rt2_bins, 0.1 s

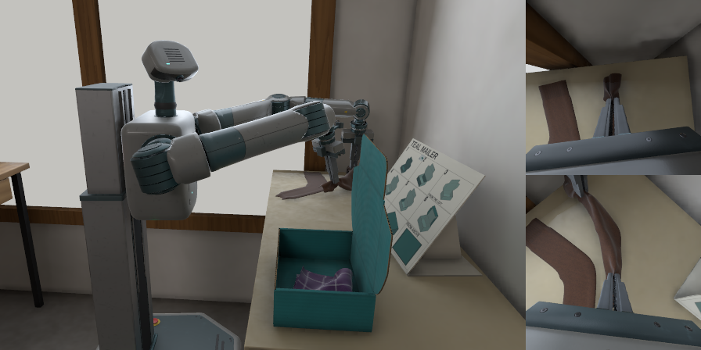R 641 260 863, 27 15 -95, 49 -87 0, 3. L 769 459 863, 2 20 -98, 100 -7 0, 5. Base. Camera 289 -1178 1324, 5 95 -29, 100 -5 1

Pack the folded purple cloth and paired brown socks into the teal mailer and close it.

0 128 128 128 128 128 128 254 128 128 128 128 128 128 246 128 128 128
